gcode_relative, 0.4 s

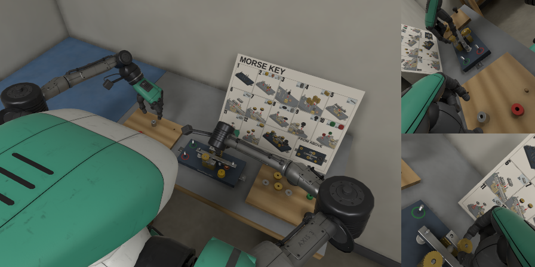R 513 -20 69, 0 0 -100, 98 21 0, 8, tips 14 31 124, 16 64 126, 7 45 62, -10 43 56, -22 42 51. L 542 268 78, 0 0 -100, 3 100 0, 32, tips 15 -15 124, 15 -79 126, 6 -44 74, -10 -40 66, -21 -39 59. Base. Camera -45 -220 849, 58 28 -77, 44 -90 1

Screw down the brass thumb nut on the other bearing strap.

T1 G91 G1 X0.1 Y-0.4 Z0.1 A-0.4 B-0.2 C-3.3 S0.0
T2 G91 G1 X0.0 Y0.0 Z0.0 A0.0 B0.0 C0.0 S32.4
